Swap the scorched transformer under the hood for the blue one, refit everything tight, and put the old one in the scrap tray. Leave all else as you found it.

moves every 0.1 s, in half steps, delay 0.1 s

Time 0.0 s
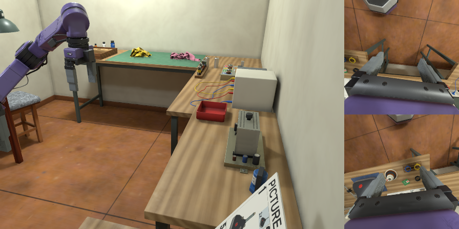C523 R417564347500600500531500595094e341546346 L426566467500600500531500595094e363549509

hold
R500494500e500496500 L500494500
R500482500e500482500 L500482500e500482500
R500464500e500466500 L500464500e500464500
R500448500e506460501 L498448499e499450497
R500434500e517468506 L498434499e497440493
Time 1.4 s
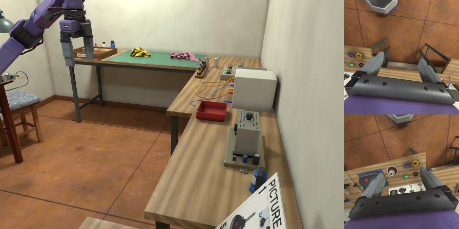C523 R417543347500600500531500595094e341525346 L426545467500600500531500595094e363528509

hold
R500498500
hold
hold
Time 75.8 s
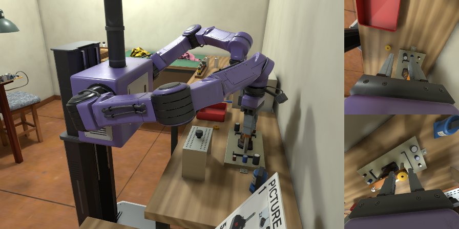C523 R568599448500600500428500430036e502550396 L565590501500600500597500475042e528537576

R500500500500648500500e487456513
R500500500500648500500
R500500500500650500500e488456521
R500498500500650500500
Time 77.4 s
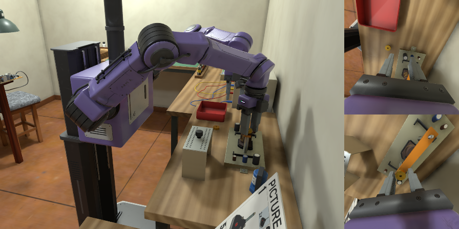C523 R567599448499600500598501522036e492522420 L565590501500600500597500475042e528537576

R500498500500552500464
hold
hold
hold
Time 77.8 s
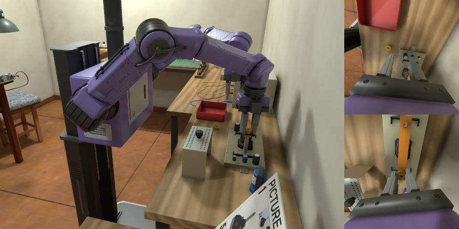C523 R567599448499600500600501499024e491521423 L565590501501600500597499475042e528537576

R504500500499490497500
R504500500501450498500e506510475
R504500500501402498500
R504500500501366498500
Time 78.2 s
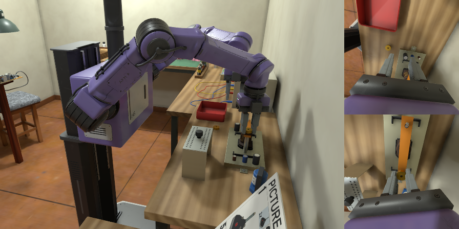C523 R567599448499600500597501523024e492522420 L565590501501600500597499475042e528537576

R504500500501352498500e517530445
R504500500501348498500
R504500500501348498500
R504500500500348500500e518540450
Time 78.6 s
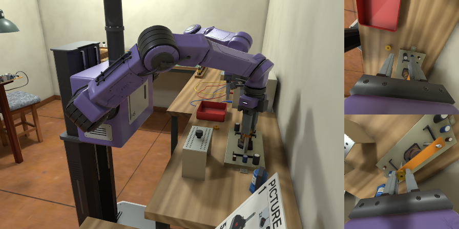C523 R567599448499600500544501590024e494527411 L565590501501600500597499475042e528537576

R504500500500348500500
R504500500502348501500
R505500499502348501500e517548461
R504500498502348501500
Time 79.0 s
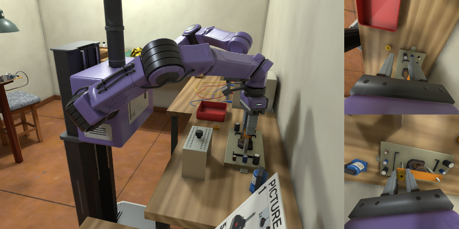C523 R567599448499600499458501591024e497534404 L565590501501600500597499475042e528537576

R504500498503348499500e516550465
R504500498503348499500
R505498499501348498500e517552473
R505500499500348500500
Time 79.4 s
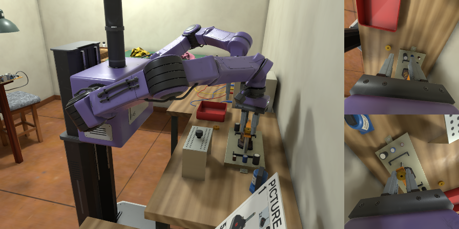C523 R567599448500600499406500534024e500542399 L565590501501600500597499475042e528537576

R505500499500348500500e516554482
R505500499500348500500
R505498499500348500500e514554488
R505498499500348500500
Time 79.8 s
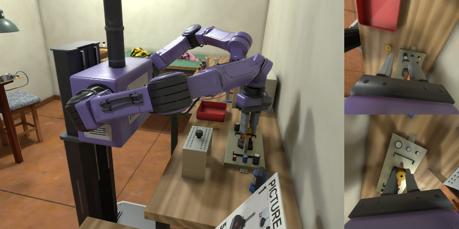C523 R567599448500600499421500438024e502550396 L565590501501600500597499475042e528537576

R507498497502348501500
R505498499503348499500e514552497
R505500499501348498500
R505500499501350498500e512558500
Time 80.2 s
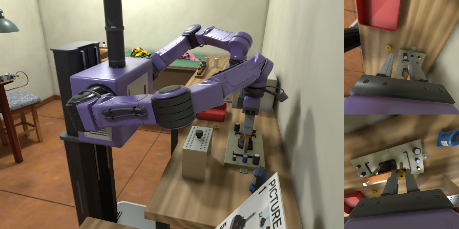C523 R567599448500600500500500400024e504559395 L565590501501600500597499475042e528537576

R507498500501350498500
R507494500503348499500e513554510
R507490500503348499500
R507490500503348499500
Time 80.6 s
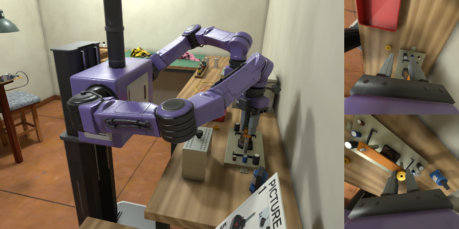C523 R567599448499600499570500429024e506567396 L565590501501600500597499475042e528537576

R505490499503358499500e510544515
R504496500501398498500
hold
hold
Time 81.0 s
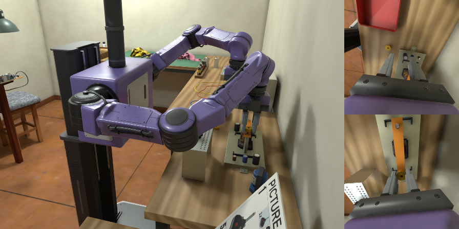C523 R567598448499600500600501495024e507573399 L565590501501600500597500475042e528537576

hold
hold
R505484499501512498500
R504470498501528498500
